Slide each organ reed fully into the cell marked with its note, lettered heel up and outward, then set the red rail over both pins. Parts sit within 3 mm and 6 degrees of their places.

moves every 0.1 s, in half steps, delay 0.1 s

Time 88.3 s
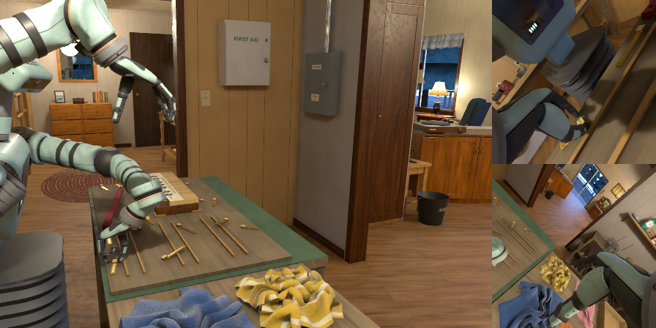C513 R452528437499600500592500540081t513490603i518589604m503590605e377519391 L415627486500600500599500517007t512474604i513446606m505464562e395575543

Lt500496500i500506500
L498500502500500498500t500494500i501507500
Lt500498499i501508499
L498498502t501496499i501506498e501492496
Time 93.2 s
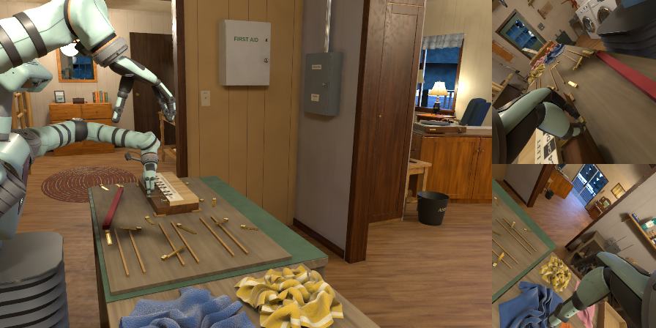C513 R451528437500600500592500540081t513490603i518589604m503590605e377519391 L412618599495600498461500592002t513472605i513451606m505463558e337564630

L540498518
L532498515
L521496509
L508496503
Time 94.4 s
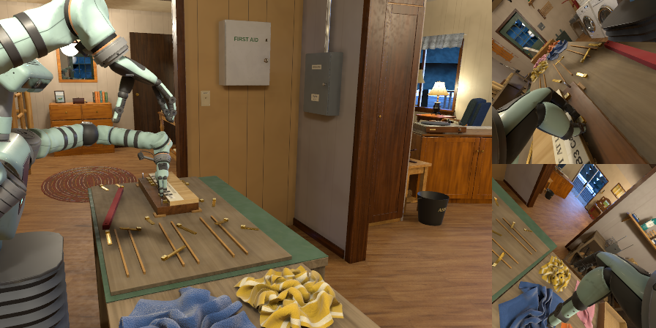C513 R451528437499600500592500540081t513490603i518589604m503590605e377519391 L421618603494600498462500592003t513473605i513450606m505463557e345566628

Lt500503500i500498500
L494498499t500506500i500494500
L492494497t500507500i500493500m500500502
L495484495500498500500t500504500
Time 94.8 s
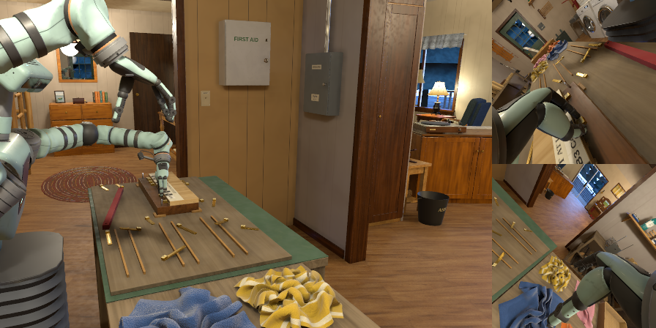C513 R451528437499600500592500540081t513490603i518589604m503590605e377519391 L421618603495600498462500592007t513476605i513448606m505463558e344566628

L500472490500496498500m500501503
L519458481503492496500m500500502e511480496
L545448468503486494500t500499500e530474488
L572456454503478492500
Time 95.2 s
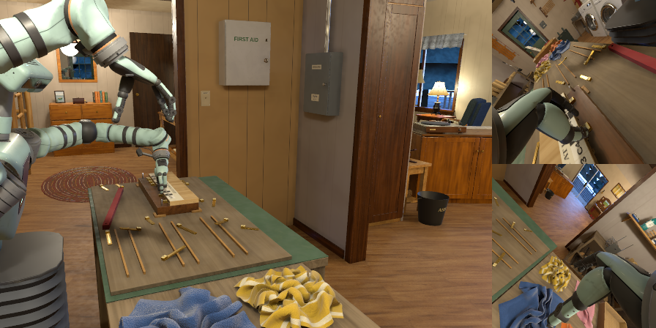C513 R451528437500600500592500540081t513490603i518589604m503590605e377519391 L423611600496600499457500590014t513480605i513442606m505464561e346562627

L591468445506472489500i499500499m500500501
L602480441508468487500
L607488437508468487500
L607494437508466487500
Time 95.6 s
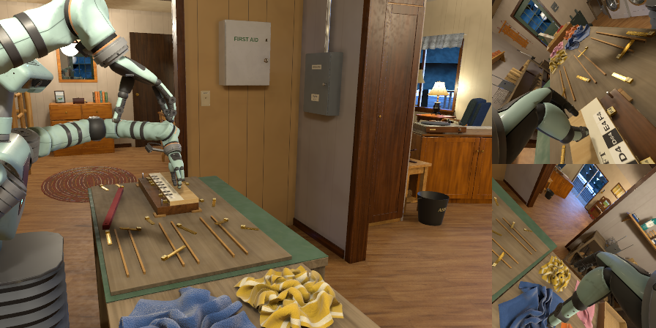C513 R452528437499600500592500540081t513490603i518589604m503590605e377519391 L444606589503600503439499579013t513479605i513442605m505464562e362560619

L607498437510466487500e583486434
L607502437510468489500e585486420
L604510439512468490500
L594530444512470490500
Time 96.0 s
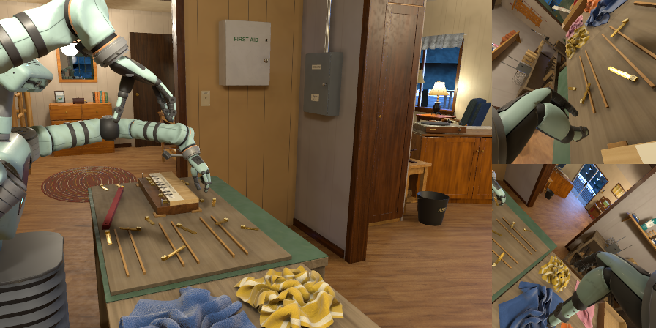C513 R451528437499600500592500540081t513490603i518589604m503590605e377519391 L468606575508599511422499562013t513479605i512442605m505464563e380558602

L580546452510474489500
L558556466507482493500
L538554479505488495500
L516534490
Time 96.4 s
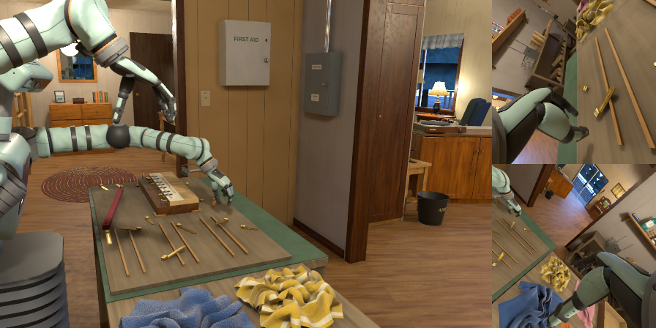C513 R452528436499600500592500540081t513490603i518589604m503590605e377519391 L484615567510598518413499549013t513479605i512442605m505464563e389563588

hold
L496500501
hold
L496500499t500498499i500502500
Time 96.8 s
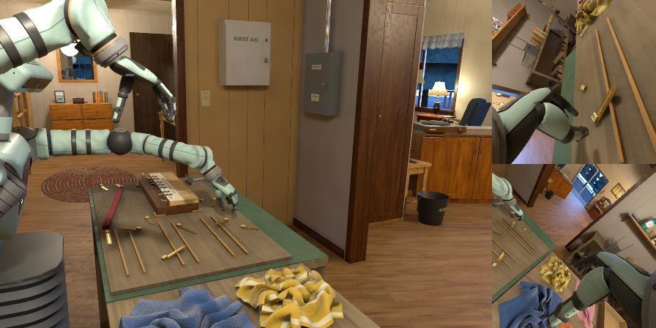C513 R451528437499600500592500540081t513490603i518589604m503590605e377519391 L486620565511597520412500547013t513479605i512442605m505464563e391566584

L492510489t500495499m500500499
L487522482t500494499i501503500m500500498
L488526486t500499500i501500500m499500500
L493522495t500498499i500503499m500500499
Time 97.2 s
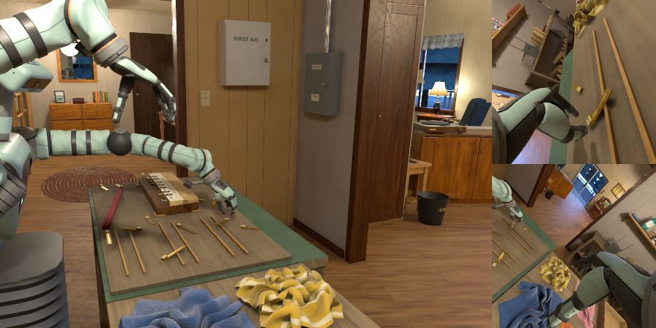C513 R452528437499600500592500540081t513490603i518589604m503590605e377519391 L485623563511597520412500547009t513475604i513444605m505464562e391567585

L494512499t500503500i499500500m500500501
hold
hold
Lt500501501
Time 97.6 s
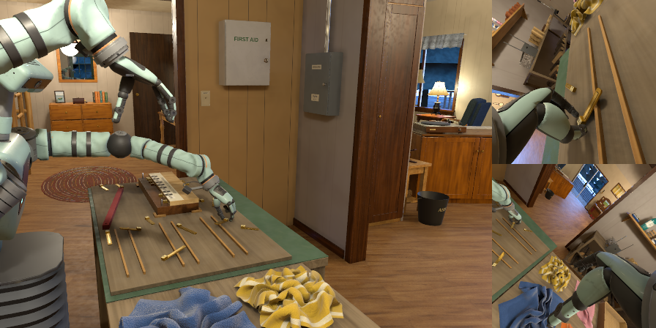C513 R452528437499600500592500540081t513490603i518589604m503590605e377519391 L485627562511597520412500547010t513476604i513444605m505464562e391568584

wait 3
L496496501
hold
hold
L496498501t500496500i500502500
L496500501t500494500i501504500
hold
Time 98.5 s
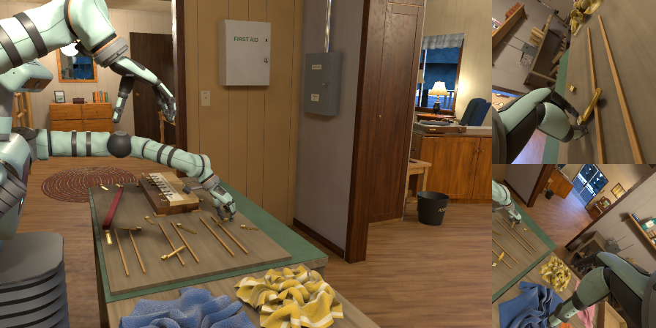C513 R452528437499600500592500540081t513490603i518589604m503590605e377519391 L485627563511597520412500547007t513474605i513445605m505464562e391569585

L496498499t500495500i501504500
Lt500495500i500504500
L496494501t500495500i500504500
L494482501502498500500t500497499i500502500
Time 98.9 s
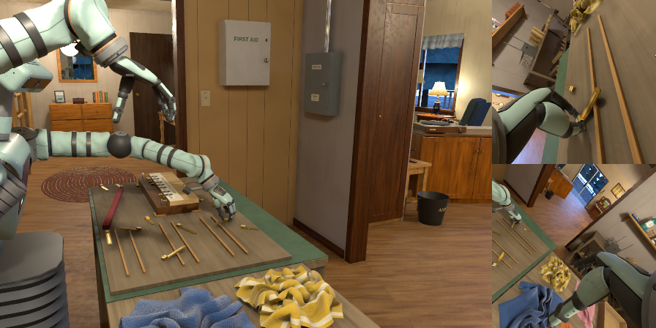C513 R452528437499600500592500540081t513490603i518589604m503590605e377519391 L484627562511597520412500547002t513471605i513448606m505464562e391569585

L490466502502494500500t500495498i500504498m500500498
L476446511500484500500m500500497e488446523
L461430518498472500500t500493498i501507498e481422533
L445422526500458500500m500500497
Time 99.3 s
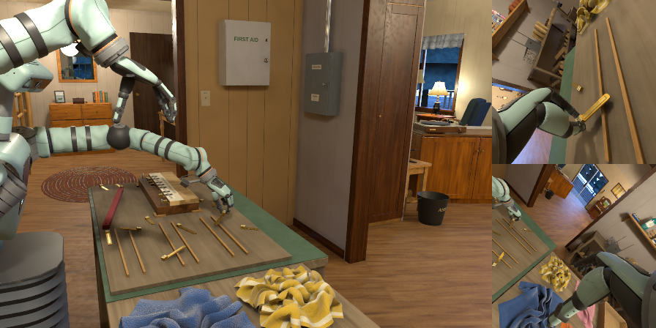C513 R452528437499600500592500540081t513490603i518589604m503590605e377519391 L481619564509597521408500539001t512470605i513449605m505463560e389562588

L433426530500446500500
L426442535500440500500t501493498m500500498
L423462539500436502500m500500498
L421478539500434502500
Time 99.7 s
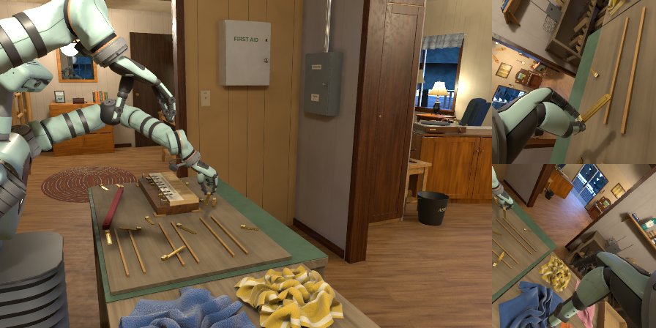C513 R451528437499600500592500540081t513490603i518589604m503590605e377519391 L465605572499597523400501493001t512470605i513449605m505463557e380538595

L419490540500434502500
L419498540500434502500e481454491
L419502540502434502500
L419502540502434502500
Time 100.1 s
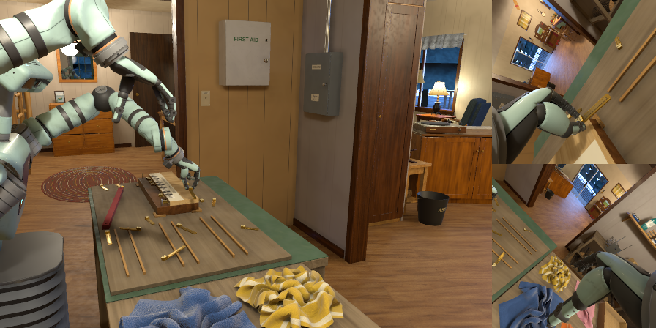C513 R452528437499600500592501540081t513490603i518589604m503590605e377519391 L450604579490598519412500452001t512470605i513449605m505463556e375530595

L423502539500436500500
L434500532500446502500
L450500525502460502500
L472500514502476502500
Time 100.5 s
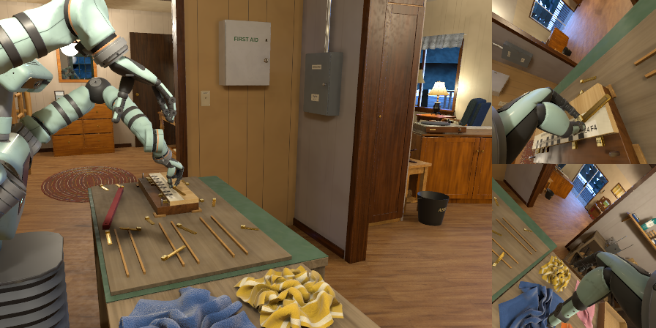C513 R451528437499600500592500540081t513490603i518589604m503590605e377519391 L434605587483598513442501418001t512470605i513449605m505463556e372522593

L489498504
Lt501494499i501506499
hold
hold
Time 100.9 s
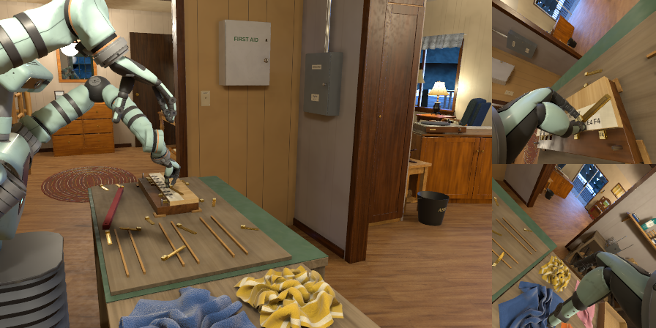C513 R452528437499600500592500540081t513490603i518589604m503590605e377519391 L433605588481597513446500416001t512470605i513449606m505463556e372522593

Lm500500501
hold
hold
hold
R496492501 L498492500
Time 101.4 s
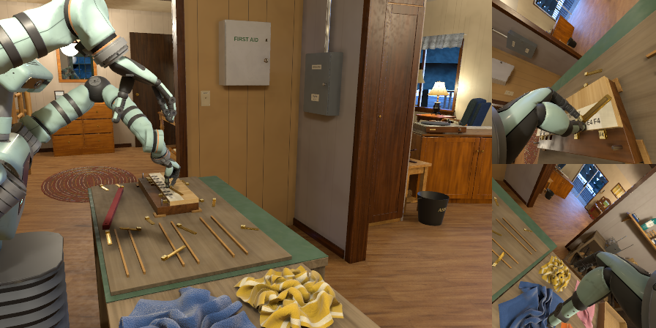C513 R452528437499600500592500540081t513490603i518589604m503590605e377519391 L432605588481597513446500416001t512470605i513449606m505463557e372522593

R492478499e498482500 L496478499e497486495
R490462498500500498500e497464495 L496462501500500498500e493468493
R490448498e497450495 L494448501e491458491
R492444499e500444502 L494442499e491458493
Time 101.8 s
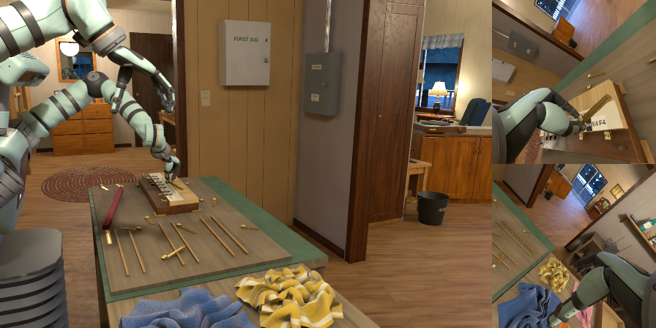C513 R451522436500600500592500540081t513490603i518589604m503590605e376515390 L433599588482597513446501416001t512470605i513449606m505463557e370518592

R496448501e502448502 L496448499e493464493
R499458504e502454500 L500458502e497468493
R501462504e502456500 L499462504e497470493
R502460502e500456500 L500462502e497470495
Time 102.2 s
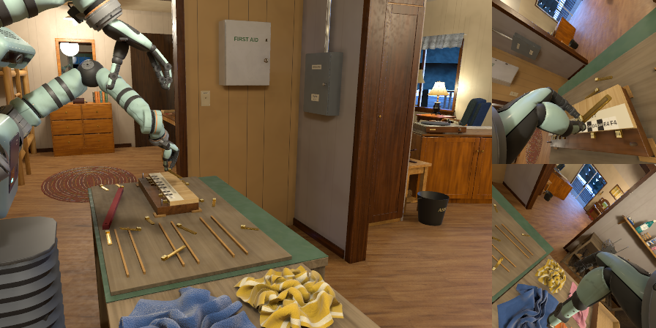C513 R450511436500600500592500540081t513490603i518589604m503590605e375501391 L432587587482597513446501416001t512470605i513449606m505463557e368507590

R500460502e500456500 L498464502e499472496
R498462502e502456500 L498462502e498474498
R498470502500500500500e503460496 L498472502e500480498
R500484502e505474497 Le504492501
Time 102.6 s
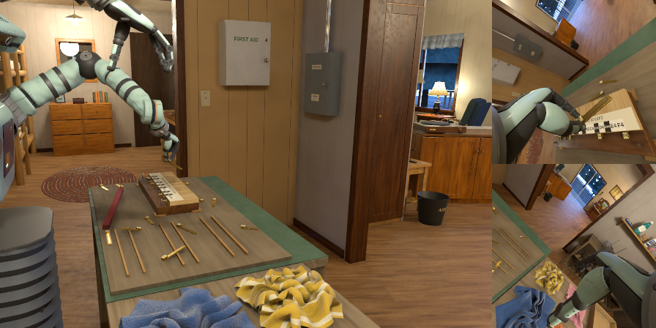C513 R451503436500600500592500540081t513490603i518589604m503590605e375491390 L432580588482597513446501416001t512470605i513449606m505463557e367501589

R501496504e506492499
R499500504
R498496502500500500500
hold
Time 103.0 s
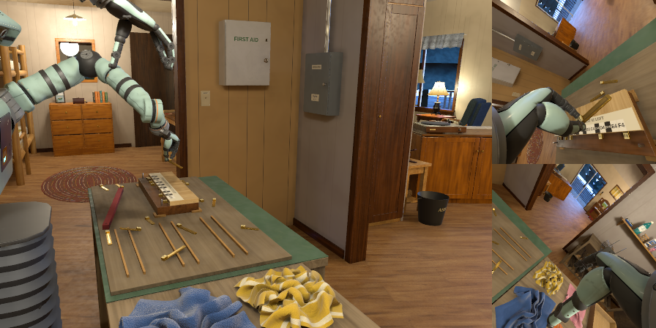C513 R452504437500600500592500540081t513490603i518589604m503590605e375491390 L433581588481597513446501416001t512470605i513449606m505463557e368501589

L494494499500500500500
L483494505502490502500
L469494516503476507500
L453492527502460510500
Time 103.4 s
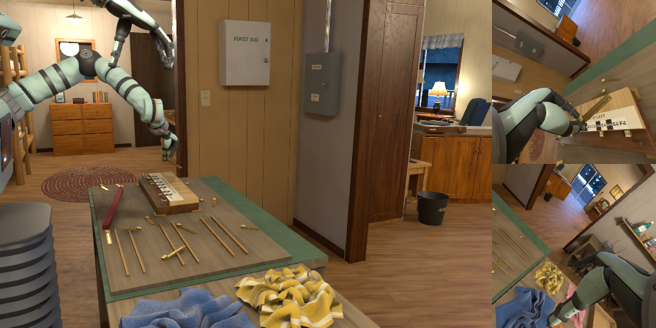C513 R451503437500600500592500540081t513490603i518589604m503590605e375491390 L429580589478597512453501412001t512470605i513449606m505463557e368500588

L440490535504448513500
L431492538504442515500e498498502
L427496539502440516500e497504510
L429514540502442516500e502514510
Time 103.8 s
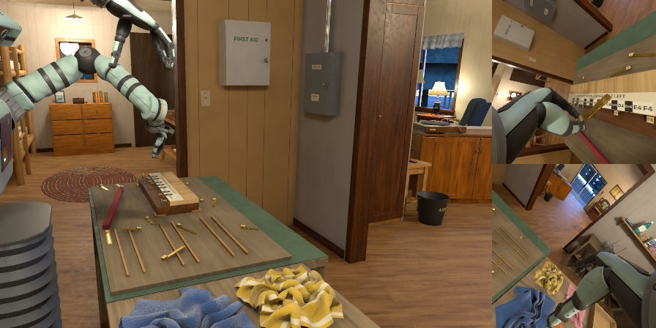C513 R452503437500600500592500540081t513490603i518589604m503590605e375491390 L417579595467594504487500401001t513470605i513449606m505463557e367498588

L438534535500448514500e507532519
L449560529498458512500t501493498e510550528
L460584524498468510500t501494498
L467596519499474506500
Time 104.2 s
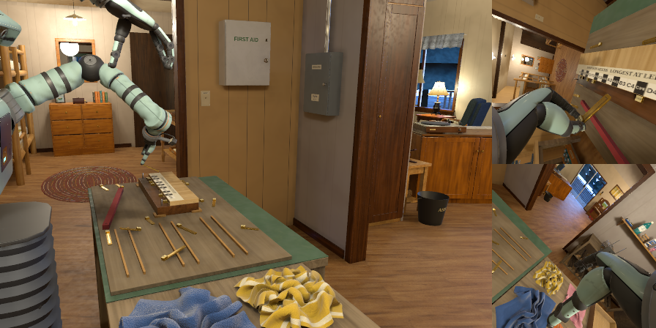C513 R452503437500600500592500540081t513490603i518589604m503590605e375491390 L405590602459590490523500403001t513470605i513449606m505463557e368504593

L470602514499478504500
L472592510499482504500e511574518
L476576509498486502500e505572523
L483554505498492500500t501493498i501507497e502554516
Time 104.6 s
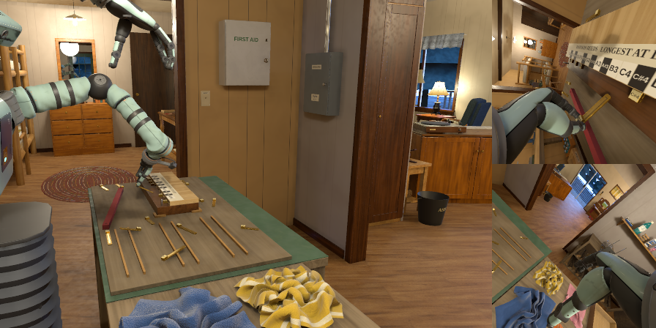C513 R452503437499600500592500540081t513490603i518589604m503590605e375491390 L399611604457589482538500408001t513470605i513449606m505463557e372520596

L490532502500498500500m500500499
L494514499500500500500t501494498i501506498
hold
hold
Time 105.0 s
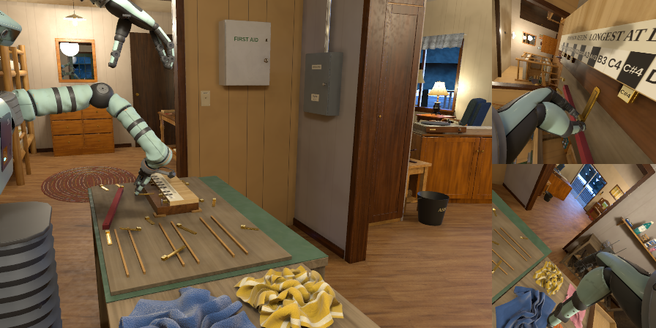C513 R452503437500600500592500540081t513490603i518589604m503590605e375491390 L398618605457588481541500409001t513470605i514449606m505463557e372527598

Lm500500501
hold
L502498502500498500500
L508500503500496500500
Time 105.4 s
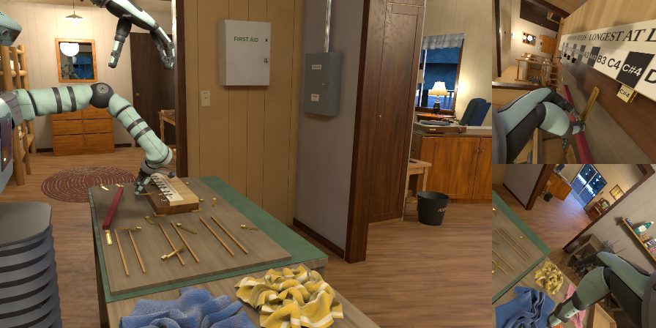C513 R452503437500600500592500540081t513490603i518589604m503590605e375491390 L398618605457588481541500409001t513470605i514449606m505463557e372527598

L515500506
L519498509500498500500
L521498509
L519498509
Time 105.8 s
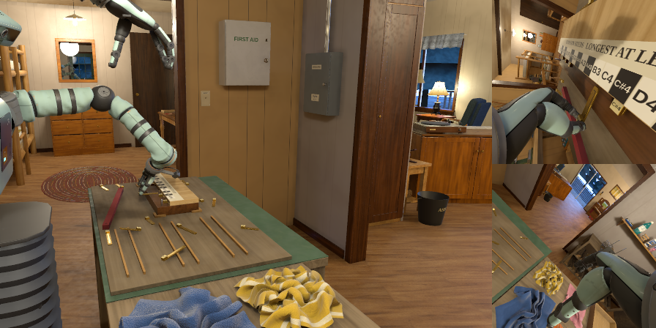C513 R452503437500600500592500540081t513490603i518589604m503590605e375490390 L402618606457588480543500410001t513470605i514449606m505463557e373530596

L511496508e502518500
L503496505500500498500e497508504
L498498502
hold
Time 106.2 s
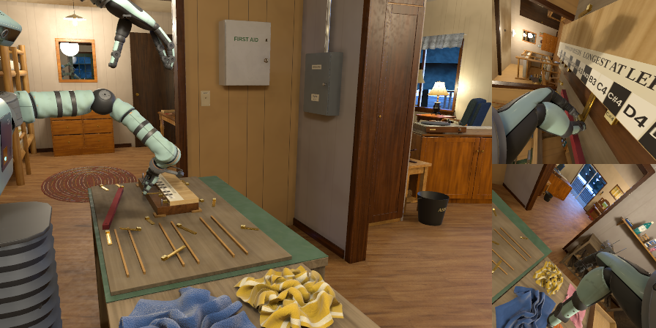C513 R452503437500600500592500540081t513490603i518589604m503590605e375491390 L404618607458588480543500410001t513470605i514449606m505463557e374533596

hold
L505498505
L519498511
L526498512
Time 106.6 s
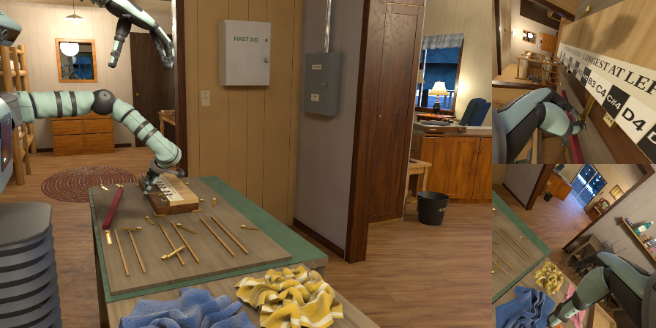C513 R452503437500600500592500540081t513490603i518589604m503590605e375491390 L406618608458588480543500410001t513470605i514449606m505463557e374533595

L530498513e510540487
L526498512e506540489
L517498511
L505498505
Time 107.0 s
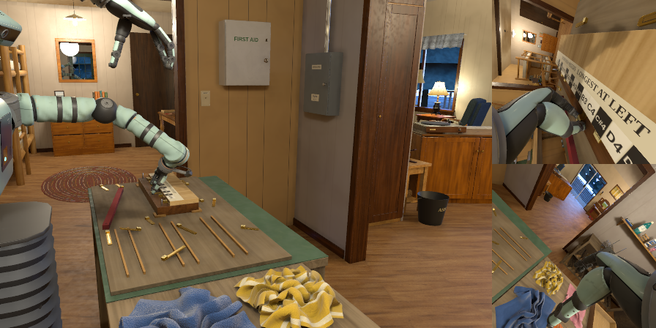C513 R452503437500600500592500540081t513490603i518589604m503590605e375491390 L412618611458588480543500410001t513470605i514449606m505463557e376540593

hold
L498498502
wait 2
L498498502t500495499i500505499
L500498502t500498499i500502499
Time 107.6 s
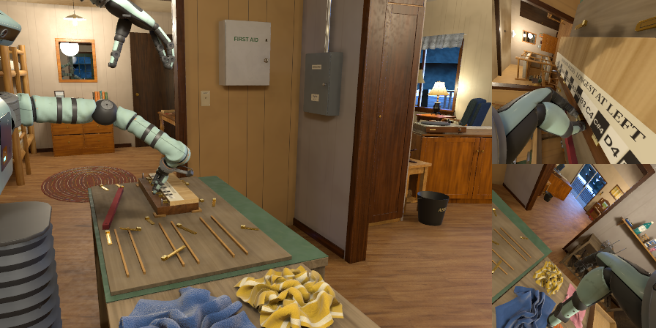C513 R452503437500600500592500540081t513490603i518589604m503590605e375490390 L413619611458588480543500410001t513470605i514449606m505463557e377541592

Lt500501500i500499500
hold
Lt500502500i500498500
L496498499t500502500i500497500
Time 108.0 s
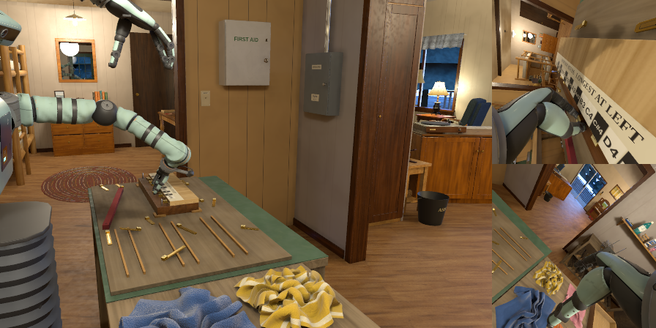C513 R452503437500600500592500540081t513490603i518589604m503590605e375490390 L413619611458588480543500410003t513471605i513448606m505463557e377542592

L488498498t500504500i500495500
L478496497t501509500i500491500m500500502
L472496500t500507500i499491500m500501503
L472496508i499496500
